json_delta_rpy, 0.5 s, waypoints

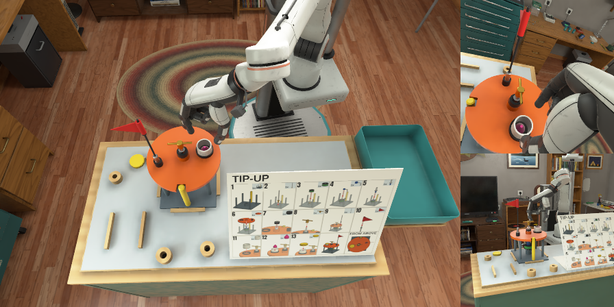R 473 -476 228, 16 -12 -98, -57 -82 1, 38, tips 22 25 177, 22 108 178, 9 62 106, -14 57 94, -30 56 84. Camera 920 -484 892, -48 9 -87, 20 98 -1

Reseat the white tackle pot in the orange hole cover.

{"arm": {"position": {"x": -1.1, "y": 1.3, "z": -3.5}, "rotation": {"roll": -2.2, "pitch": -3.2, "yaw": -1.5}, "thumb": {"thumb_x": -0.1, "thumb_y": 0.7, "thumb_z": 0.2}, "index": {"index_x": 0.0, "index_y": 0.2, "index_z": 0.0}, "middle": {"middle_x": 0.0, "middle_y": 0.0, "middle_z": 0.3}, "ring": {"ring_x": -0.1, "ring_y": 0.0, "ring_z": 0.4}, "little": {"little_x": 0.3, "little_y": 0.0, "little_z": 0.0}}}
